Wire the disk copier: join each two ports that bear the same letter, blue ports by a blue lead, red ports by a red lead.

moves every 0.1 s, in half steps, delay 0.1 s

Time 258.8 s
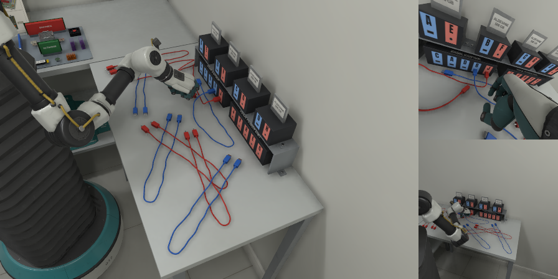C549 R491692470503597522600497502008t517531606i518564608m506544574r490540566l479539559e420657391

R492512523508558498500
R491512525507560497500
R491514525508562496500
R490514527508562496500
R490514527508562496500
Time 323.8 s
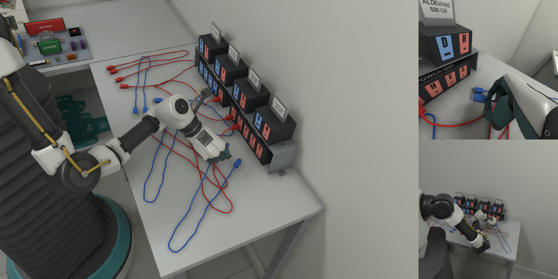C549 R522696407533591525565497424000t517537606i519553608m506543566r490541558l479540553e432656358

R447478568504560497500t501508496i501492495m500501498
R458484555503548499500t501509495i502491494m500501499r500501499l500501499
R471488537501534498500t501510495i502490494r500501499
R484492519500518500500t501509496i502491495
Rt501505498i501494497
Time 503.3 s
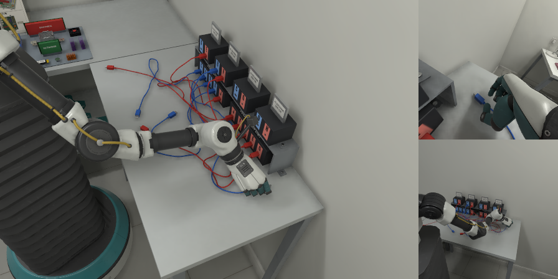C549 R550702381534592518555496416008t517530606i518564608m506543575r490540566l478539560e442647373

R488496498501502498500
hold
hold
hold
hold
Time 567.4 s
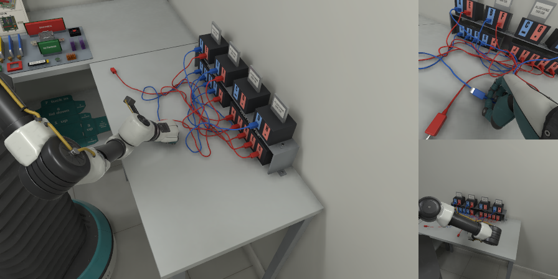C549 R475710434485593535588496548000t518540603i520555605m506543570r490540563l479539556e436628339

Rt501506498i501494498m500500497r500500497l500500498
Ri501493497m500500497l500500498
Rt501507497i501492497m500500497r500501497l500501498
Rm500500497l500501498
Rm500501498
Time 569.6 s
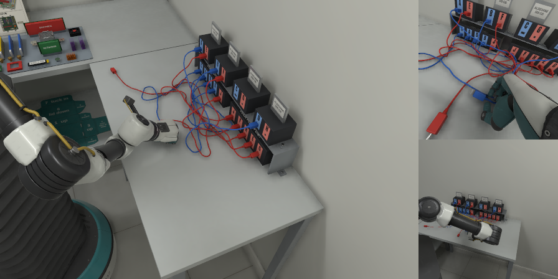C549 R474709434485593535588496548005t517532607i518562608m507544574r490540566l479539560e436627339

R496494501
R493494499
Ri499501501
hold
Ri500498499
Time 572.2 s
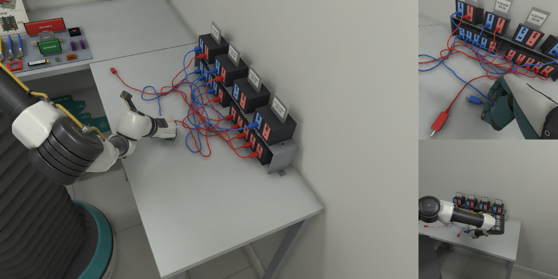C549 R474704432486594532588496548005t517533607i518561608m507544574r490540566l479539560e444616340

R483508511506508503500t500502499i500498499m499500500r500499500l500501500
R482506510506506503500t501505498i501495498m500500498r500500498l500500498
R487504507504504501500t500499501i500502501m500500501r500500501l500500501
hold
Rl500500501
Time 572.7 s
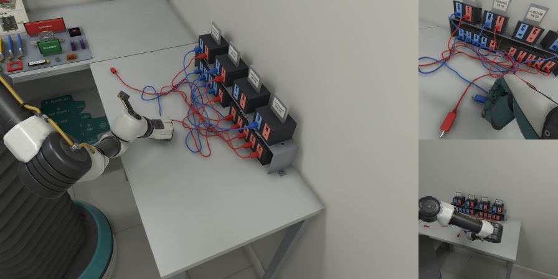C549 R470706434486592536590497544000t518537605i519556606m506544573r490540564l479539558e437625338

hold
hold
hold
R500502503
R501506501
R501510501
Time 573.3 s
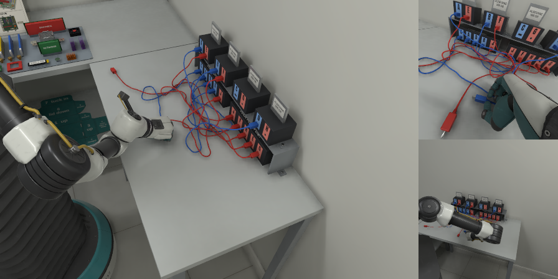C549 R471706435486592537590496544002t518534606i519559608m506544574r490540566l478539559e437626338

R501512501i499501501
R500514503
R500508503
R499504501
hold
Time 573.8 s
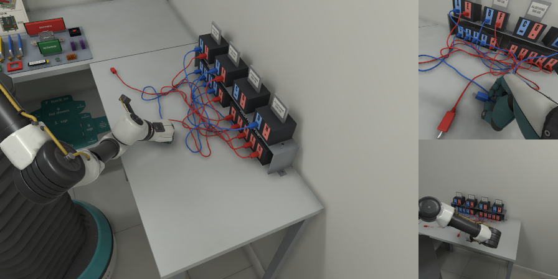C549 R471710435486592537590497543002t518534606i518559608m506544574r490540566l478539559e433630338

hold
Rt500505500i501495500
hold
hold
Rt500501499i500498499
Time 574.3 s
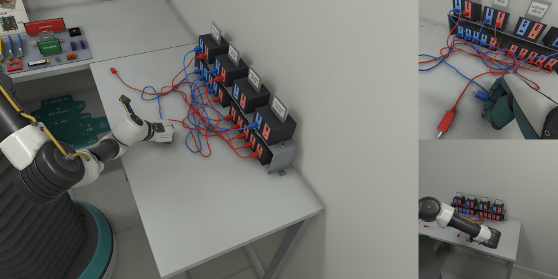C549 R471710435486592537590496543000t518537606i519558608m506544574r490540566l478539559e433630338

Rt500505496i501494496m500500497r500500498l501500498
Rt501509494i502491494r500500497
Ri502491495m500500497l501500497
Rt500505498i500495498m500500497r500500497
R499498504t500502499i499498499m500500497r500500497l500500498
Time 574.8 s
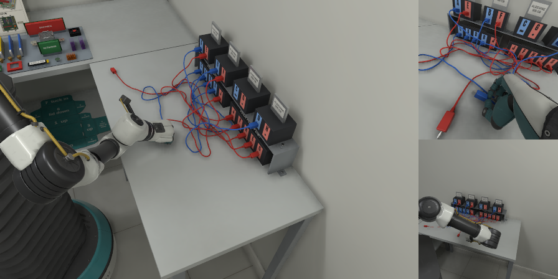C549 R471710434486592537590497543000t518539605i520555606m506544571r490540563l479539557e433631338

Ri500497499m500500497l500500498
Rm500500497r500500497l500500498
Rt501504499i501496499m500500497l500501498
Rt500503499i500497499m500500497r500501497l500501498
Rt500505498i500496498m500500497l500501498
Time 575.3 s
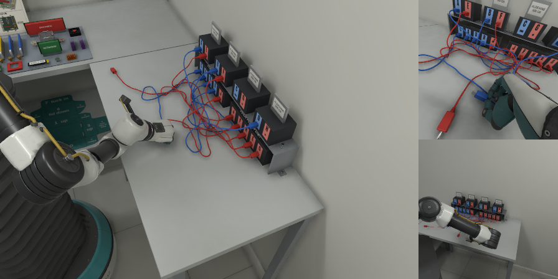C549 R471710435486592537590496543000t518538605i519555607m507544566r490540559l479540554e433631338

Rt501506498i501495498m500501498l500501498
Rt501507497i501494497m500501498r499501499
R499488501500506500500t501508496i501493496l500501499
R499468501499516501500t501509495i501491495r500501499
R501450504499530504500r500502499
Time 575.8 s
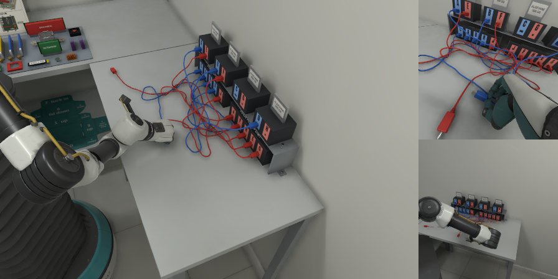C549 R471709435486592537591497542000t518539605i519554607m507545563r490541557l478541551e433630338

R504442507497544509500
R510436521496554516500
R512430542495558523500
R513428566495550528500
R511436581495536531500
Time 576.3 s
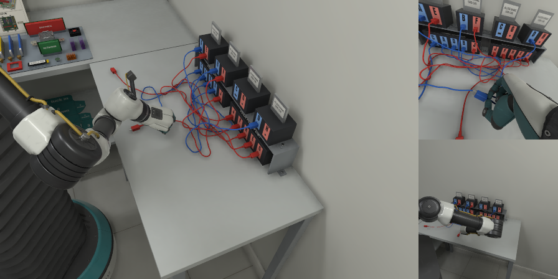C549 R474695438491592539600507506000t518539605i519554607m507545563r490543556l478542551e443622343

R508442589496526533500t501507497i501493497
R514444592499526538500t501504499i501497499
R525440592503532545500
R540446567509538551500t501505498i501496498
R551458539513540552500t501506497i501494497
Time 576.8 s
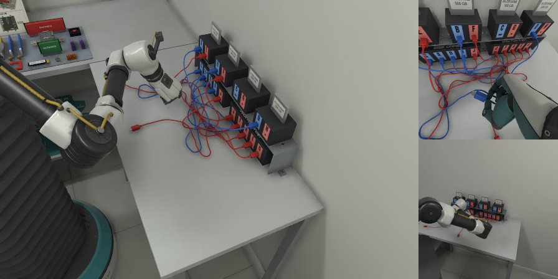C549 R477681459474587542590538478000t518539606i519555608m507545563r490543556l478542551e444637366

R562474499520542551500t501507496i501493496
R566484475525542549500t501508496i501492496
R565488460527542544500t501509495i501491495
R562492460530540538500t501510494
R553494463530538532500i502491494
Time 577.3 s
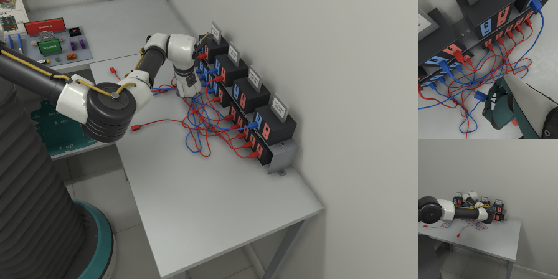C549 R492674461460562568554576463000t517539606i519554608m507545563r490543556l478542551e458614366

R548494468529534528500
R542494471529532522500
R545496471531534522500
R552498467537540522500
R551506474533534518500
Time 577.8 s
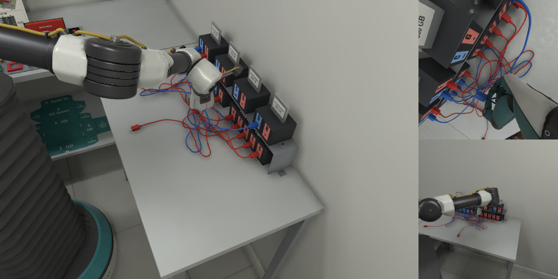C549 R505673454473533591524593473000t517539606i519554608m507545563r490543556l478542551e463589367

R544514490521520510500
R534524505510510504500
R530530512
R527528515501502501500
R516518513
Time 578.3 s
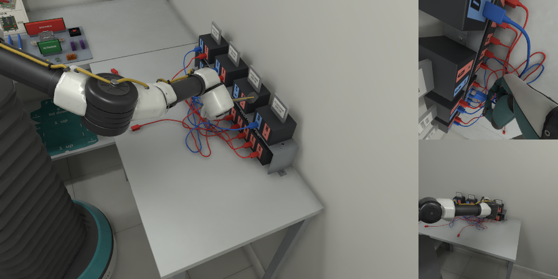C549 R518677452487515598512598487000t517539606i519554608m507545563r490543556l478542551e458611365

R503506506
hold
hold
hold
hold
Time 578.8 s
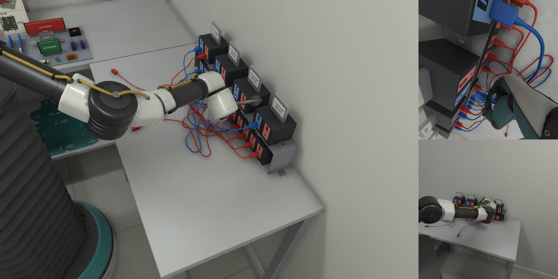C549 R520680454487514598511599487000t517539606i519554608m507545563r490543556l478542551e457618369

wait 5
R496494499
hold
R496494499
hold
hold
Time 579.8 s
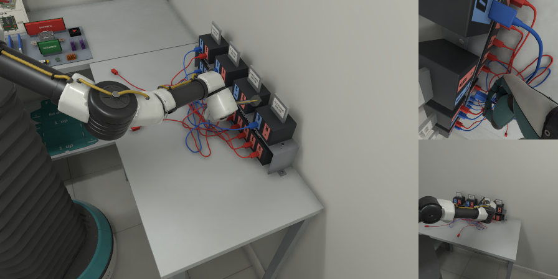C549 R520680454487514598511599487000t517539606i519554608m507545563r490543556l478542551e457618369

R501492501496506501500
R509490503493510504500
R509490503494510503500
R506494503
R503496503
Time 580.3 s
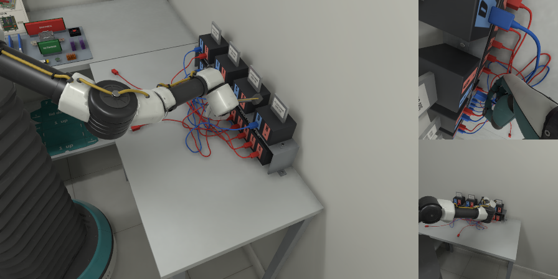C549 R522679454492517598508598483000t517539606i519554608m507545563r490543556l478542551e457617369

R504496504
R504498504
R503496503
R504494499
R504492496500500500500
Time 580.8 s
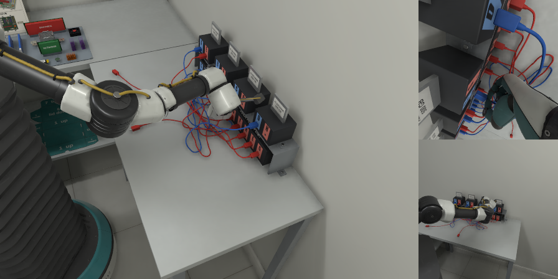C549 R524679455492517598508598484000t517539606i519554608m507545563r490543556l478542551e457620372

R503494497
R501494499
hold
hold
hold
